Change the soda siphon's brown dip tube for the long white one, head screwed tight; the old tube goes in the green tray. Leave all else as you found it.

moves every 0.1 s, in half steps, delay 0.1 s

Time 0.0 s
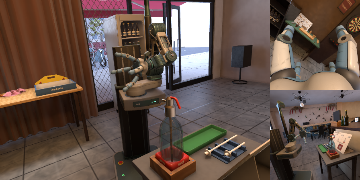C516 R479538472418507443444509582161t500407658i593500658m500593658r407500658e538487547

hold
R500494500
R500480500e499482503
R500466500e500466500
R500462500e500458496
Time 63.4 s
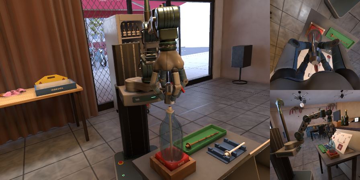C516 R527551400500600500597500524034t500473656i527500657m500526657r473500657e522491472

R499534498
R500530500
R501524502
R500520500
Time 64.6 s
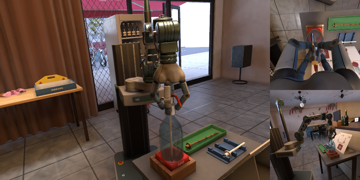C516 R527561400500600500595500470034t500473656i526500657m500526657r473500657e523493472

R500502500500610500500
R500502500500608500500
R500502500500608500500
R500502500500606500500e507512497
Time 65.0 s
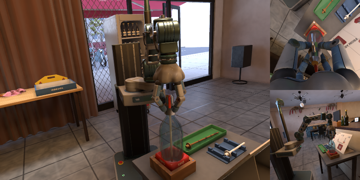C516 R527561400500600500536500407034t500473656i526500657m500526657r473500657e524494472

R500502500500594500500
R500502500500574500500
R500502500500542500500
Rt500518492r531499482
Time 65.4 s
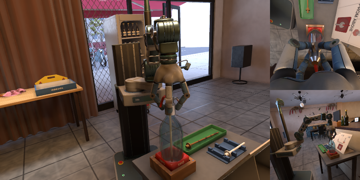C516 R527561400500600500474500403034t500473656i526500657m500526657r473500657e525495472

hold
hold
Rt500486501i506500499m500506499r494500499
Rt500477505i513500503m500513503r487500503
R500502500t500477505i513500503m500513503r487500503
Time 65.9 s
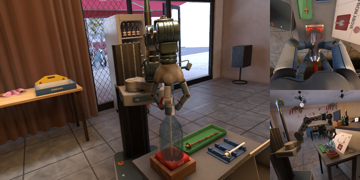C516 R526561400500600500472500404042t500468656i529500656m500528656r471500656e525495472

R500502500t500477503i513500503m500513503r487500503
Rt500476500i513500502m500513502r487500502
Rt500476499i513500502m500513502r487500502
Rt500479497i514500501m500514501r486500501
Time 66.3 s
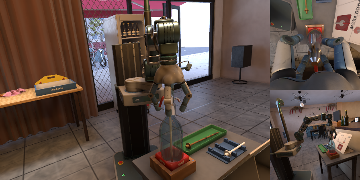C516 R527562400499600500472500404091t500435661i545500660m500545660r455500660e525496472

Rt500484498i514500501m500514501r486500501
Rt500487498i514500500m500514500r486500500
Ri514500499m500514499r486500499
Rt500496499i514500499m500514499r486500499
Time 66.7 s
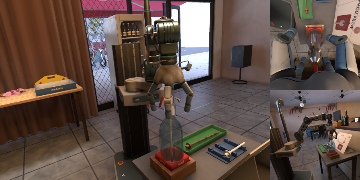C516 R527562400499600500472500404129t500414658i561500661m500561661r438500661e525495472

Ri514500498m500514498r486500498
R502498504i512500498m500513498r488500498
R518492518496500500500i510500498m500510498r491500498
R538486534489500500500i507500499m500507499r493500499
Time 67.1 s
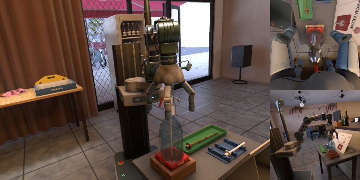C516 R527562400500600500472500404146t500411657i576500659m500576659r424500659e526495473

R562480540483500501500i505500499m500505499
R576478532478500500500i505500500m500505500r496500500
R580480515478500500500i504500500m500504500r496500500
R577482499479500502500i504500500m500504500r496500500
